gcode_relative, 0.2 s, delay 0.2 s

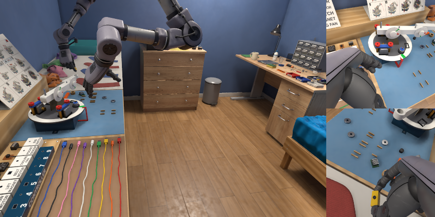R 78 -461 144, -37 -24 -90, 45 80 -39, 13, tips 12 26 124, 22 62 126, 5 45 62, -12 43 56, -28 40 51. L 180 210 268, -53 -26 -81, -77 55 32, 96, tips 15 12 123, 26 -105 124, 5 -106 125, -16 -106 122, -40 -102 103. Base. Camera 514 935 568, -60 -65 -46, -75 65 5

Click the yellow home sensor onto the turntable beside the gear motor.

T1 G91 G1 X-0.9 Y-16.5 Z16.7 A1.3 B5.1 C14.1 S0.0
T1 M100 (index) 0.0 -1.2 -1.0
